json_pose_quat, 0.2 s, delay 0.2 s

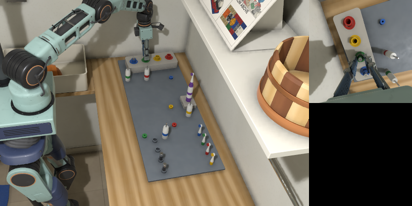R 550 464 84, 8 -1 -100, 1 -100 1, 26. Base. Camera 204 -951 1132, 20 69 -69, 97 -22 6
{"arm": {"position": [0.550, 0.464, 0.084], "rotation": [0.003, 0.999, 0.004, 0.040], "gripper": 0.026}, "base": [0.000, 0.000, 0.000]}

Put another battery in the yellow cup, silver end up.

{"arm": {"position": [0.550, 0.461, 0.105]}}
